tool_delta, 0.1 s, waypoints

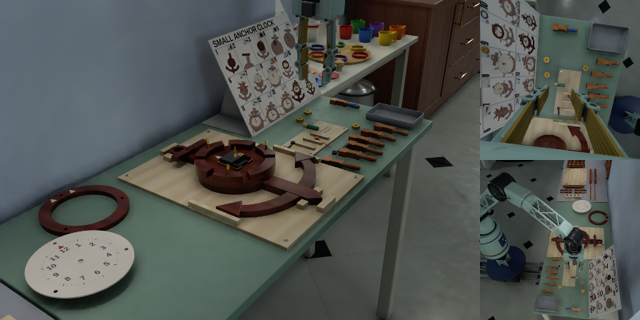R 204 490 1463, 0 100 0, 80 0 -61, 61. Base. Camera 657, -1 46 89, 100 1 0

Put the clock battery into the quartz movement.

R500499550500500500500 B500500500
